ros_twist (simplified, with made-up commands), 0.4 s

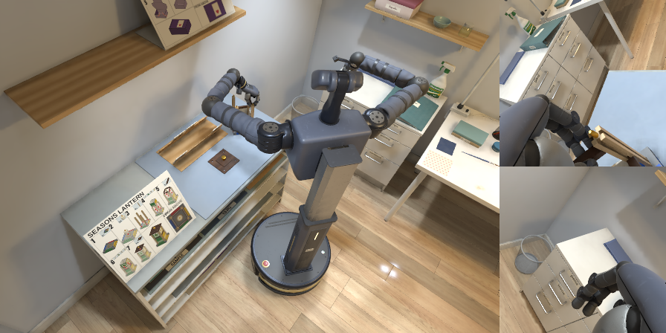R 560 -351 318, -1 0 -100, 91 -42 -1, 26, tips 15 26 124, 24 67 125, 6 68 125, -10 40 66, -21 39 59. L 579 173 193, 0 0 -100, 7 100 0, 7, tips 15 -35 124, 24 -58 125, 6 -57 126, -11 -43 56, -22 -42 51. Base. Camera -753 531 1415, 58 -16 -79, -22 -98 4

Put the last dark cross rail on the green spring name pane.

right_twist: {linear: {x: 0.000, y: 0.000, z: 0.000}, angular: {x: 0.00, y: 0.00, z: 0.00}}
right_gripper: {position: 0.026}
right_thumb: {thumb_x: 0.000, thumb_y: 0.000, thumb_z: 0.000}
right_index: {index_x: 0.000, index_y: 0.000, index_z: 0.000}
right_middle: {middle_x: 0.000, middle_y: 0.000, middle_z: 0.000}
right_ring: {ring_x: 0.000, ring_y: 0.000, ring_z: 0.000}
right_little: {little_x: 0.000, little_y: 0.000, little_z: 0.000}
left_twist: {linear: {x: -0.001, y: 0.001, z: -0.119}, angular: {x: 0.06, y: 0.00, z: 0.00}}
left_gripper: {position: 0.000}
left_thumb: {thumb_x: 0.000, thumb_y: 0.000, thumb_z: 0.000}
left_index: {index_x: 0.000, index_y: 0.000, index_z: 0.000}
left_middle: {middle_x: 0.000, middle_y: 0.000, middle_z: 0.000}
left_ring: {ring_x: 0.000, ring_y: 0.000, ring_z: 0.000}
left_little: {little_x: 0.000, little_y: 0.000, little_z: 0.000}
cmd_vel: {linear: {x: 0.000, y: 0.000}, angular: {z: 0.000}}
